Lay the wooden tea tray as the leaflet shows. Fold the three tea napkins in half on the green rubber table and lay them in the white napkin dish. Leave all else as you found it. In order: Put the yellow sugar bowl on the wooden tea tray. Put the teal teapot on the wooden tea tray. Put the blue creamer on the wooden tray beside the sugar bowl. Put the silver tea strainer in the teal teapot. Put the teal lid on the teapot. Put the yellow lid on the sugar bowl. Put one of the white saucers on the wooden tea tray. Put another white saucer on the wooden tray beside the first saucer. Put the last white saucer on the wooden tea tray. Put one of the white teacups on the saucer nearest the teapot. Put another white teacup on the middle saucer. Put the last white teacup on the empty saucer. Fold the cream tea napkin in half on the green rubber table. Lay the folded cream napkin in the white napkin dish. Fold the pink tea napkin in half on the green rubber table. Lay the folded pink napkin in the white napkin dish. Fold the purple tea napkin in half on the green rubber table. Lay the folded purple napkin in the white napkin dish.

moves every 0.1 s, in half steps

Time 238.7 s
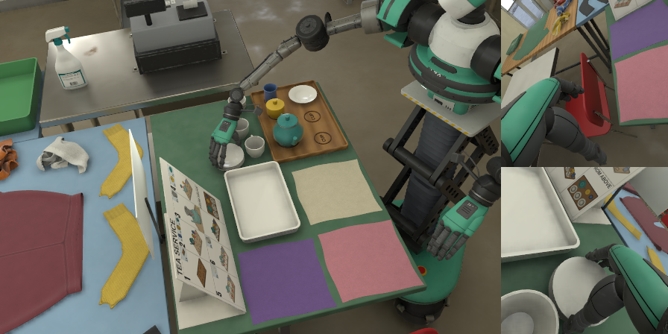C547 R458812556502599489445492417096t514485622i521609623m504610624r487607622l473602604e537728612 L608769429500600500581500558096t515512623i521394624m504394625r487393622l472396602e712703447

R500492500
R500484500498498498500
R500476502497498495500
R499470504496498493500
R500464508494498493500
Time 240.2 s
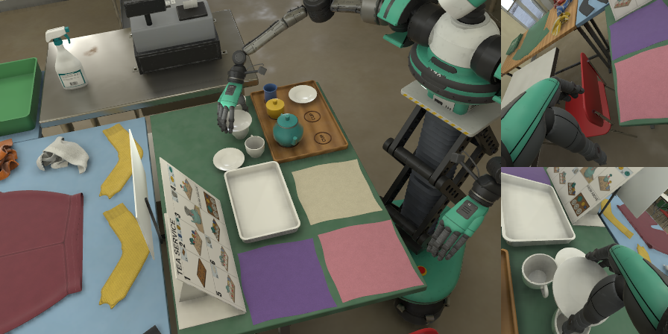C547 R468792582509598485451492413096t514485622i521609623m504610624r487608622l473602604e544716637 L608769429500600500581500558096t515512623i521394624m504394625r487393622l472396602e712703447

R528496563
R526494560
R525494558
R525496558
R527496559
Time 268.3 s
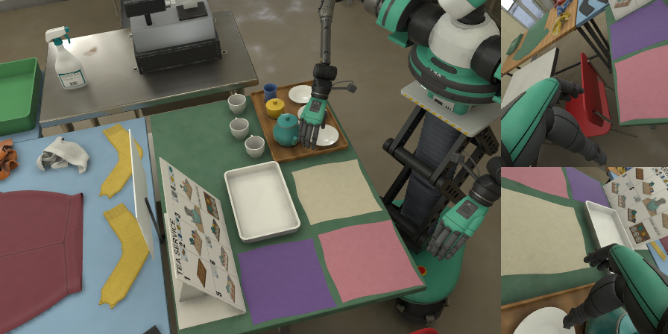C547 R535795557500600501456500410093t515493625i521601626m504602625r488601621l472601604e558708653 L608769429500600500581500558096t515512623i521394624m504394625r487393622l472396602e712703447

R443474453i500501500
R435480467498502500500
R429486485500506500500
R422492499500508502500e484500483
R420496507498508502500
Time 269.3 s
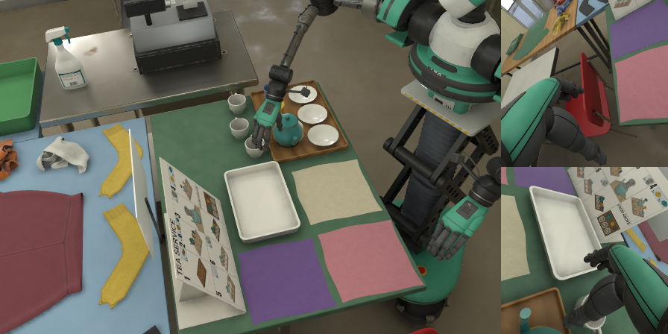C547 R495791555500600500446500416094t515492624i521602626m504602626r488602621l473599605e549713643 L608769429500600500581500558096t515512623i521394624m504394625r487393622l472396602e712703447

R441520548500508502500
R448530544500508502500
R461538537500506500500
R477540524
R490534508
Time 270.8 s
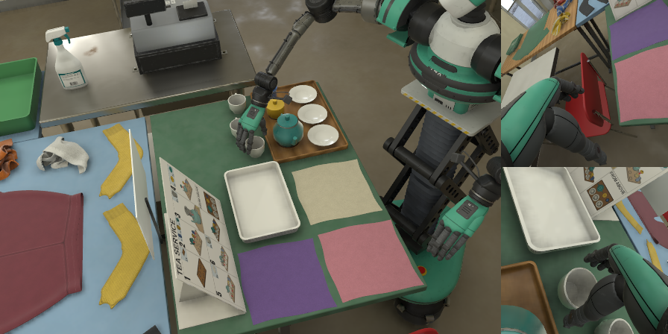C547 R483805565500600500441500419094t515492624i521602626m504602626r488602621l473599605e547718640 L608769429500600500581500558096t515512623i521394624m504394625r487393622l472396602e712703447

R498510500
R498510500
R498510500
R500510500
R500512500
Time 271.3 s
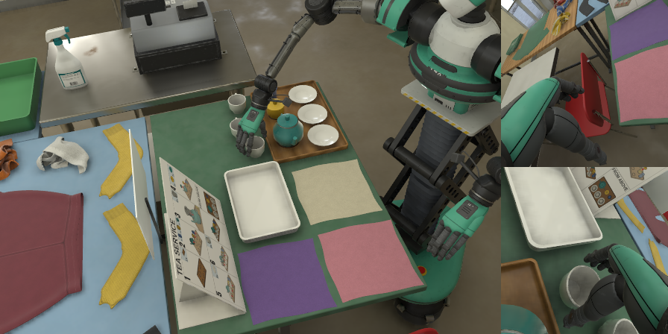C547 R482808565500600500441500419094t515492624i521602626m504602626r488602621l473599605e546719638 L608769429500600500581500558096t515512623i521394624m504394625r487393622l472396602e712703447

R500512500
R498510500
R498504500500502500500
R500500500
hold
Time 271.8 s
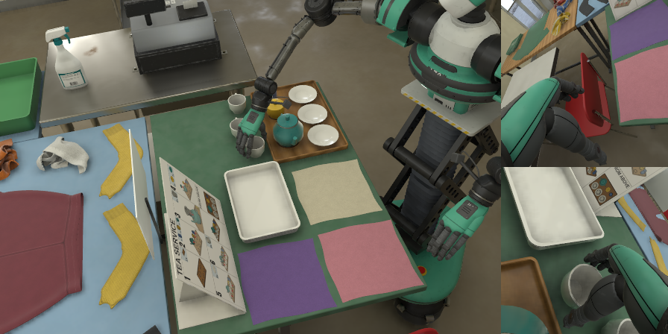C547 R482810565500600500440500420094t515492624i521602626m504602626r488602621l473599605e546720638 L608769429500600500581500558096t515512623i521394624m504394625r487393622l472396602e712703447

hold
Rt500504500i500499500m500497500r500496500l500496502
R500500500t500510500i500493500m500492500r500491500l500492504
Rt500513500i500490500m500489500r500488500l500489504
Rt500512500i500490500m500488500r500488500l500489502
Rt500511500i500490500m500488500r500489500
Rt500506500i500490500m500495500r500495500
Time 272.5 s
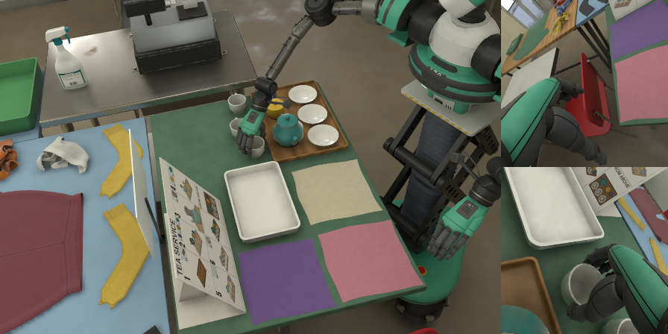C547 R482810565500600500440500420069t515506624i521591626m504589626r488588621l473586609e546720638 L608769429500600500581500558096t515512623i521394624m504394625r487393622l472396602e712703447

Rt500502500i500502500m500500499l500502500
Rt500508500i500502500m500499500l500503500
Rt500514499i500499500m500497499
Rt500517499i500494500m500495500
Rt500514499m500493499
Rt500515499i500492500m500490499r500499500l500498500
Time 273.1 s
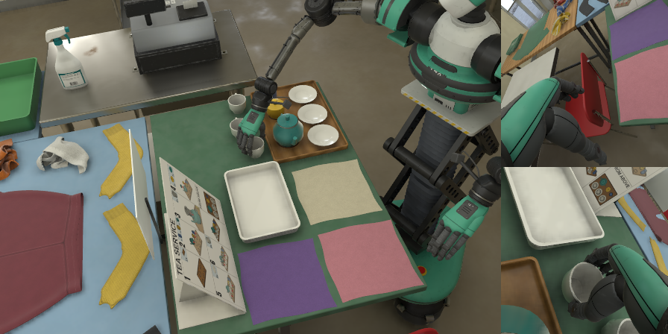C547 R482810565500600500441500420063t516511624i521589626m504589625r488584621l472587609e546720638 L608769429500600500581500558096t515512623i521394624m504394625r487393622l472396602e712703447

hold
hold
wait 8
R500494500
R500490500
R500486500
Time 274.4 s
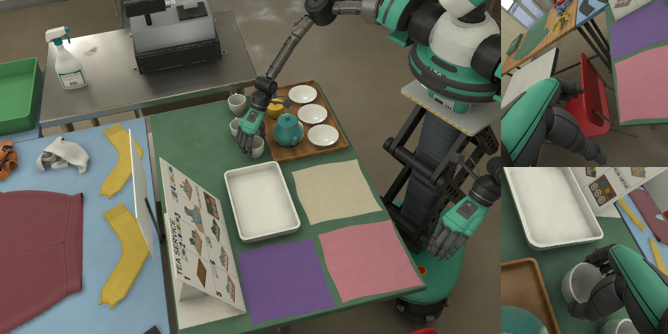C547 R482808565500600500441500420063t516510624i521588626m504589625r488584621l472585609e546720638 L607769429500600500581500558096t515512623i521394624m504394625r487393622l472396602e712703447

R500488500t499515498m501492499
R500492500
hold
hold
R500498500
R500496500
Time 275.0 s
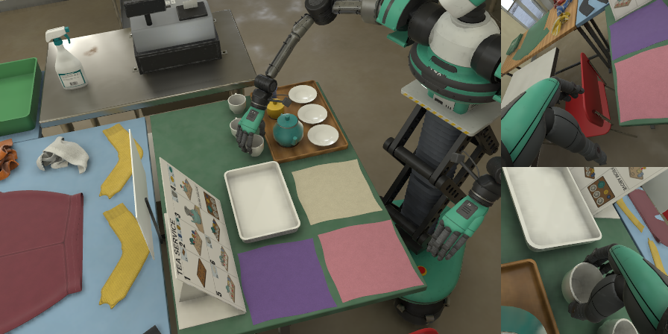C547 R482807565500600500440500420063t515510624i521588626m504589625r488584621l472585609e546719638 L608769429500600500581500558096t515512623i521394624m504394625r487393622l472396602e712703447

R502488500
R502478498
R505466495
R508458490
R520456477
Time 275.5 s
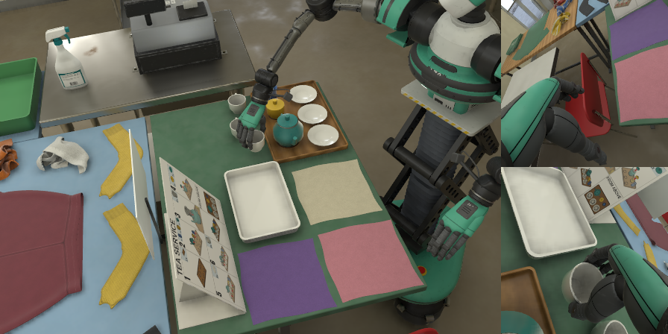C547 R483799563500600500440500420063t515510624i521588626m504589625r488584621l472585609e547717640 L608769429500600500581500558096t515512623i521394624m504394625r487393622l472396602e712703447

R533460462500498500500
R541462452
R546468447e495490497
R548474450
R552476456
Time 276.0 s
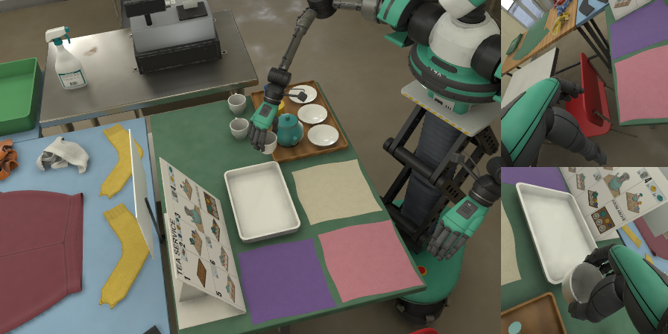C547 R495791550499600500441500419063t515510624i521588626m504589625r488584621l472585609e547714641 L608769429500600500581500558096t515512623i521394624m504394625r487393622l472396602e712703447

R562482466500494498500
R569490477500490498500
R573494486500488500500
R576496489500488500500
R574498492500490498500
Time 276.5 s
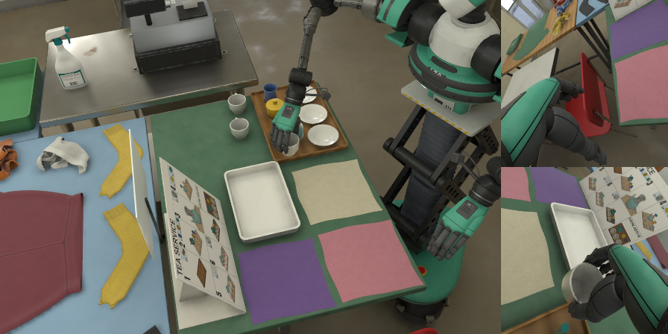C547 R514789545500600500448500414063t515510624i521588626m504589625r488584621l472585609e549714643 L608769429500600500581500558096t515512623i521394624m504394625r487393622l472396602e712703447

R569500495500490498500
R567502506500492500500t501515499i499493500
R566508520500494500500
R561514534
R557520543
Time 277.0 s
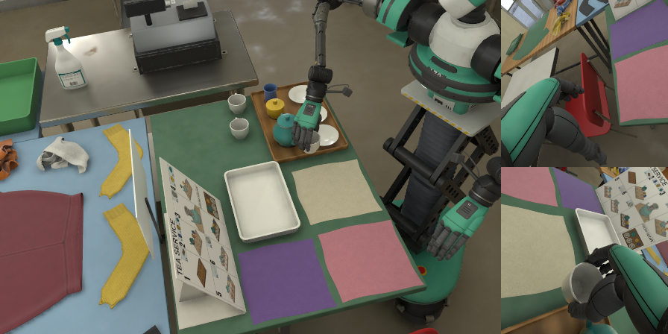C547 R532791550499600500453499412063t516510624i521588626m504589625r488584621l472585609e553711649 L608769429500600500581500558096t515512623i521394624m504394625r487393622l472396602e712703447

R554520550
R552520552
R543520556500504498500
R534520562500508498500
R525520566502510500500
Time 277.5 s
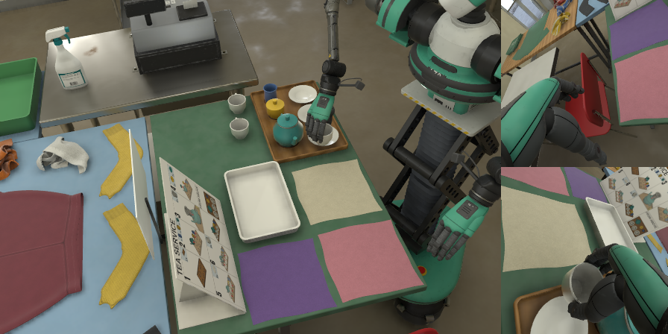C547 R544797565500600499450499414063t516510624i521588626m504589625r488584621l472585609e563703657 L608769429500600500581500558096t515512623i521394624m504394625r487393622l472396602e712703447

R519520567502512500500e541472526
R511520561500512500500
R507518550500510500500
R501516534502508500500
R498512521502506500500
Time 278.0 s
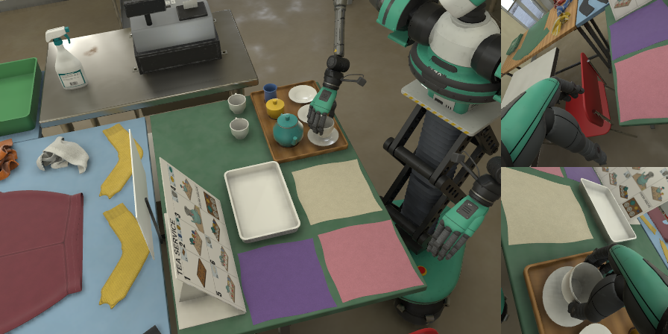C547 R546802578500600500442499419063t516510624i521588626m504589625r488584621l472585609e571698662 L608769429500600500581500558096t515512623i521394624m504394625r487393622l472396602e712703447

R498508511
hold
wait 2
R500500500
R500504500
R500508500
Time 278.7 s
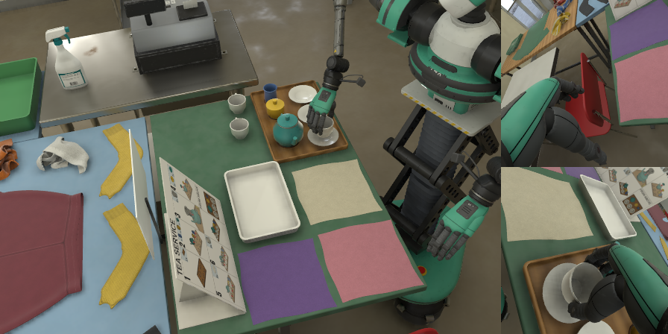C547 R545803580500600500441500419063t516510624i521588626m504589625r488584621l472585609e571699662 L608769429500600500581500558096t515512623i521394624m504394625r487393622l472396602e712703447

R498508500
R498508500
R500508500
R500508500
R500508500
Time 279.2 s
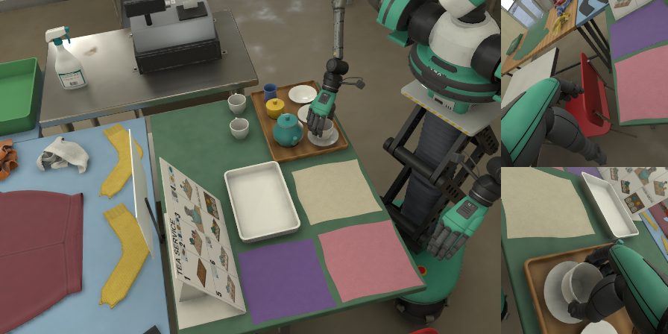C547 R545806580500600500441500419063t516510624i521588626m504589625r488584621l472585609e570700661 L608769429500600500581500558096t515512623i521394624m504394625r487393622l472396602e712703447

R500508498
R500508500
R500508502
R500498500
hold
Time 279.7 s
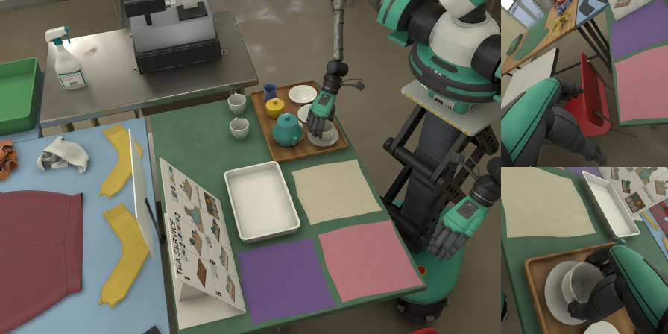C547 R545807579500600500441500419063t516510624i521588626m504588625r488584621l472585609e569701661 L608769429500600500581500558096t515512623i521394624m504394625r487393622l472396602e712703447

Rt499516499i500493500
hold
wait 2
R500500502t500511499i500496500m500494500
Rt500503500i500499500m500498500
Rt500499500i500501500m500501500r500501500l500501500
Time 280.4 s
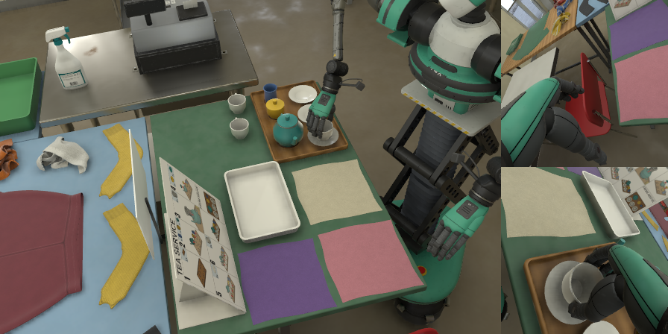C547 R545807580500600500441500419065t515509624i521589626m504589625r488584621l472585609e569701661 L608769429500600500581500558096t515512623i521394624m504394625r487393622l472396602e712703447

Rt500498500i500501500m500501500r500502500l500502500
Rt500498500i500502500m500502500r500503500l500502500
Rt500498500i500503500m500502500r500503500
Rt500492500i500506500m500506500r500508500l501505499
Rt500487500i500511500m500511500r500512500l500510497
Rt500487500m500509500r500512500l500510497
Rt500492500i500504500m500504500r500508500l500508497
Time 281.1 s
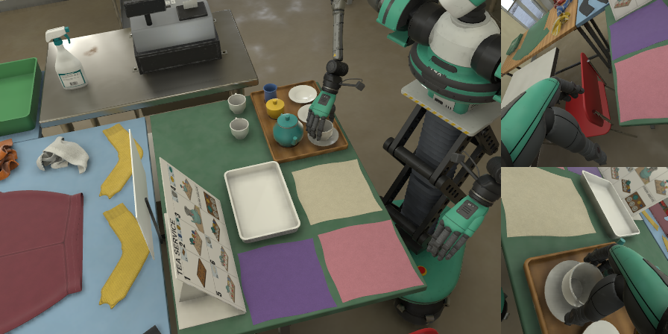C547 R545807580500600500441500419090t515496625i521601626m504600625r488597622l472596607e569701661 L608769429500600500581500558096t515512623i521394624m504394625r487393622l472396602e712703447

Rl500505498
Ri500499500
hold
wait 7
R500482500
R501464504
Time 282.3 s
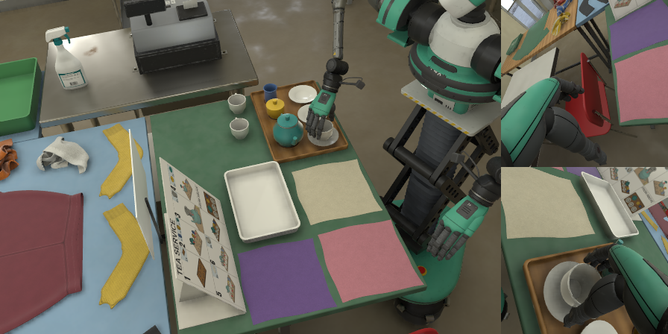C547 R545804580500600500441500419092t515493625i521600626m504600625r488600622l473599605e570700661 L607769429500600500581500558096t515512623i521394624m504394625r487393622l472396602e712703447

R498454519
R496456538
R493470559498500500500
R488484574
R476488579
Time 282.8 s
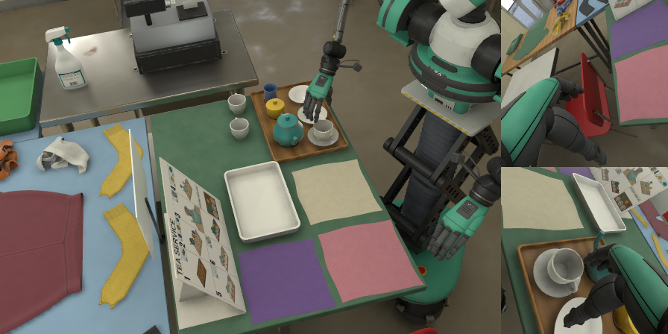C547 R543796594499600499441499419092t515493625i521600626m504600625r488600622l473599605e582687664 L608769429500600500581500558096t515512623i521394624m504394625r487393622l472396602e712703447

R463486576
R456484569
R449484565
R439484548
R429484530500502500500
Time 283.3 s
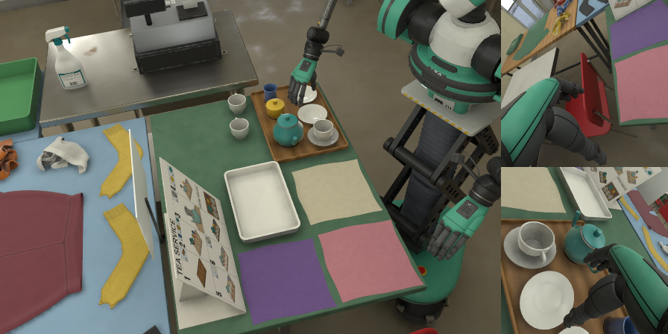C547 R529792610500600500441500419092t515493625i521600626m504600625r488600622l473599605e581676660 L608769429500600500581500558096t515512623i521394624m504394625r487393622l472396602e712703447

R421484515
R418484508
R418488498
R417492486
R419498475
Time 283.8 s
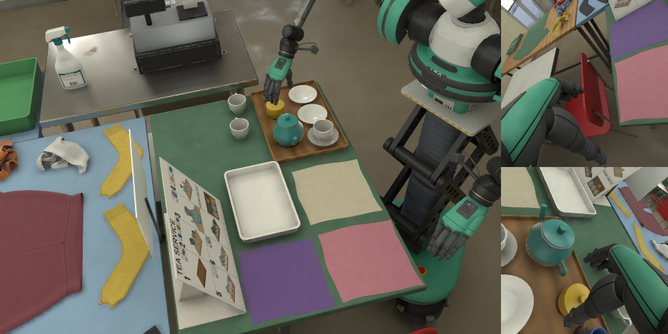C547 R507788610500600500441500419092t515493625i521600626m504600625r488600622l473599605e567674652 L608769429500600500581500558096t515512623i521394624m504394625r487393622l472396602e712703447

R421500468
R421500466
R421500466
R421504466
R422510464
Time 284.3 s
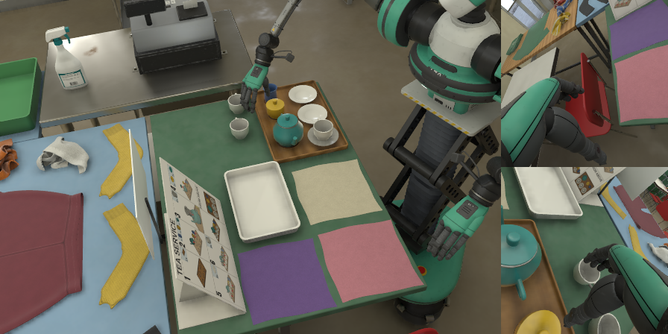C547 R487789602500600500441500419092t515493625i521600626m504600625r488600622l473599605e553680643 L608769429500600500581500558096t515512623i521394624m504394625r487393622l472396602e712703447

R424516461500500502500
R428522461
R437532465
R451540472
R472542484
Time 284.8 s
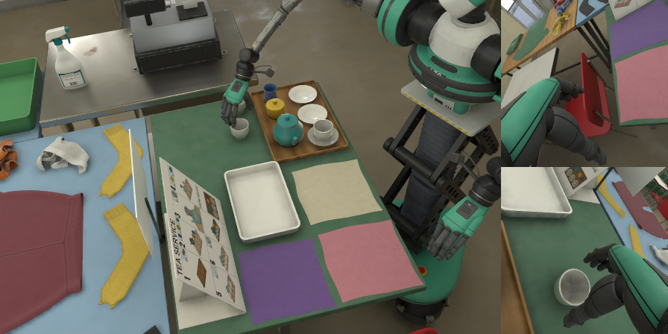C547 R468798591501600500441500419092t515493625i521600626m504600625r488600622l473599605e540693630 L607769429500600500581500558096t515512623i521394624m504394625r487393622l472396602e712703447

R490538494
R500522500
hold
hold
hold
R500500500
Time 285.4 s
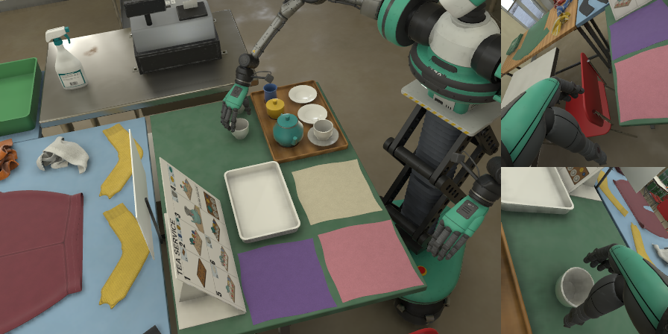C547 R468802591500600500441500419092t515493625i521600626m504600625r488600622l473599605e539697629 L608769429500600500581500558096t515512623i521394624m504394625r487393622l472396602e712703447

R500506500e496500491
R500510498e494498481
R499510496e490498475
R502510498e489492468
R500506498e487486458
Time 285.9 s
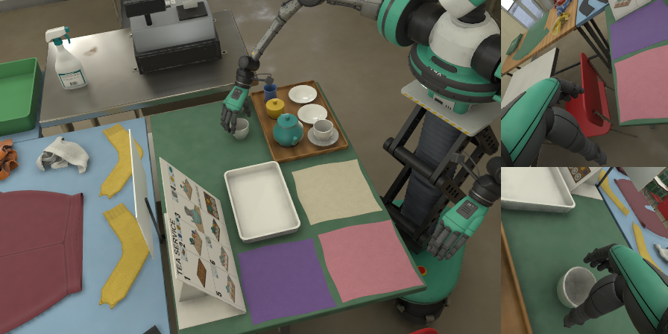C547 R468804591500600500441500419092t515493625i521600626m504600625r488600622l473599605e537697623 L608769429500600500581500558096t515512623i521394624m504394625r487393622l472396602e712703447

R498500500e489492470
hold
hold
hold
R500500500t500501500i500498500m500498500r500498500l500498501
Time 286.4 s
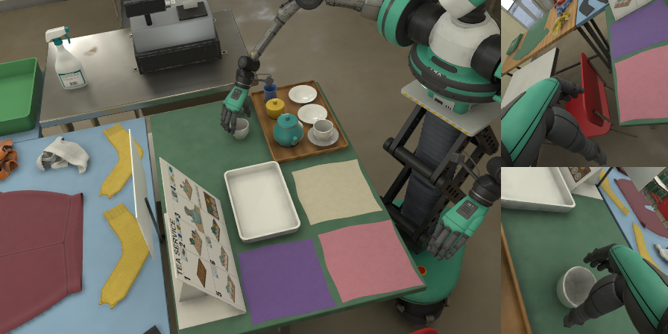C547 R468804591500600500441500419092t515493625i521600626m504600625r488600622l473599605e536695620 L608769429500600500581500558096t515512623i521394624m504394625r487393622l472396602e712703447

Rt500507500i500493500m500492500r500492500l500493503
Rt500511500i500489500m500488500r500488500l500489504
Rt500510500i500489500m500488500r500488500l500489503
Rt500509500i500490500m500488500r500489500l500495501
Rt500509500i500496500m500499500r500495500l499500499
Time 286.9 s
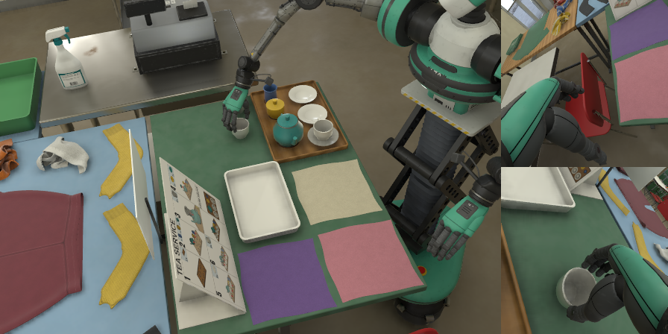C547 R468804590500600500441500419066t515505625i521586626m504586625r488585622l474583611e536695620 L608769429500600500581500558096t515512623i521394624m504394625r487393622l472396602e712703447

Rt500503500i500497500m500502500r500496500l499502498
Rt501500500i500500499m500499500r500497500l499500498
Rt500503500i500496500m500496500
hold
Rt500506500i500496500m500496500r500498500l500499500
Ri500496500
Rt501506500m500496500l500498500
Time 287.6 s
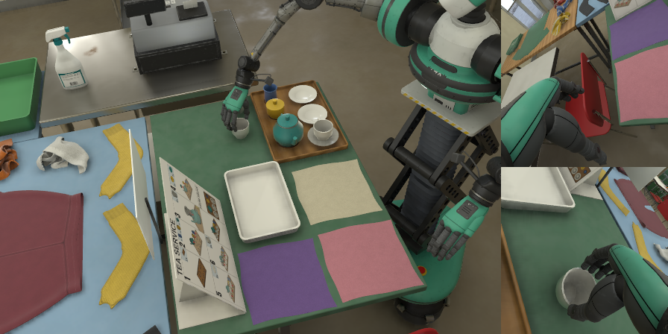C547 R468804590500600500441500419063t515507625i521584625m504586626r488581622l473583609e536695620 L608769429500600500581500558096t515512623i521394624m504394625r487393622l472396602e712703447

Rt501506500i500496500m500496499r499498500
Rm500495499l500498500
Rt500506500r500498500
Rt500507500i500496500m500496500r500504500l500504500
Rt500508500i500495500m500496500
Rt501509499i500495500m500495500r500497500l500497500
Rt501508499i500495500
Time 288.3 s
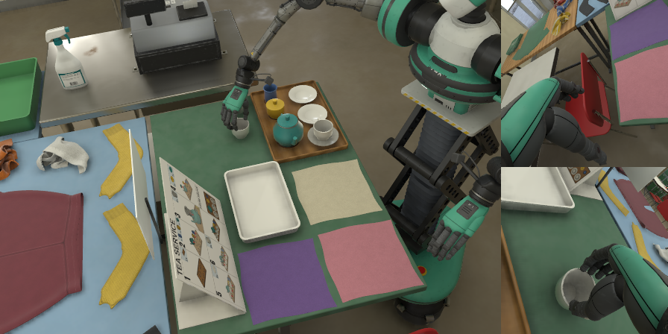C547 R468804590500600500441500419052t515514625i521579625m504583625r487579622l473581609e536695619 L608769429500600500581500558096t515512623i521394624m504394625r487393622l472396602e712703447

Rt501504500i500498500
Rt500502500i500499500m500496500
Rt500501500i500501500m500497500
R500500500t500499500
hold
hold
hold
R500500500
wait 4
Rt500498500i500503500m501500500r500502500l500502500
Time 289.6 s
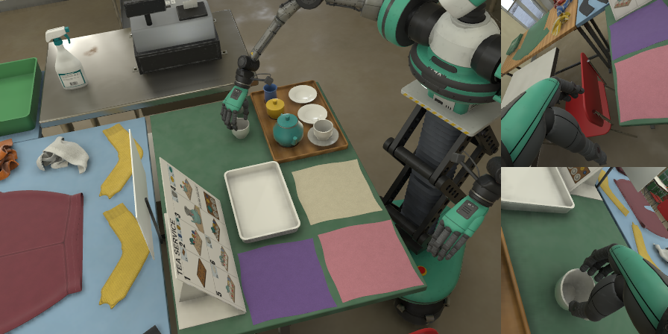C547 R468804590500600500441500419053t515512625i521579625m504581626r488576622l473578609e536695619 L608769429500600500581500558096t515512623i521394624m504394625r487393622l472396602e712703447

Rt500491501i500510501m500508500r500512501l500507500
Rt500483500i500518500m500516500r500518501l500517498
Rt500483500i500519500m500519500r500518500l500518496
Rt500486498r500516499l500513496
R500498500t500494499l500507497
